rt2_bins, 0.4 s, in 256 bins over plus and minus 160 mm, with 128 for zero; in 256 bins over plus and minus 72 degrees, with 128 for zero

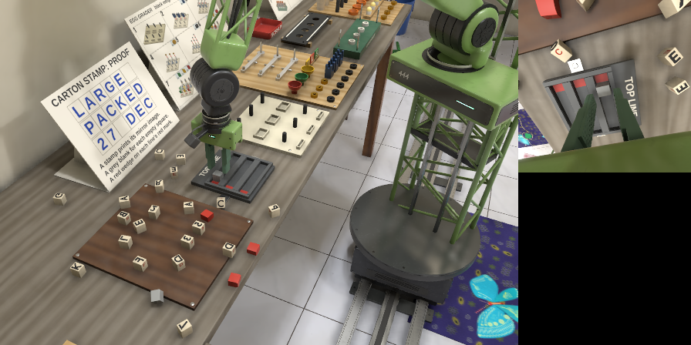R 796 -115 860, 3 2 -100, 48 -88 0, 30. Base. Camera 1262 670 1611, -46 -61 -64, -80 60 0

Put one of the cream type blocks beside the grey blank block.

0 140 87 143 127 128 150 182 128 128 128
